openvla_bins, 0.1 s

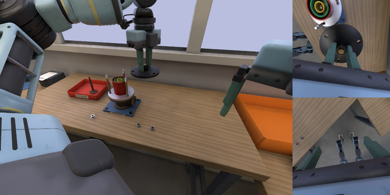R 196 47 191, 0 81 58, 70 42 -58, 110. L -6 -116 439, 1 81 58, 73 -40 55, 26. Camera 357, 0 -81 -58

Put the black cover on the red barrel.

128 128 128 128 128 128 255 111 123 125 128 129 130 0
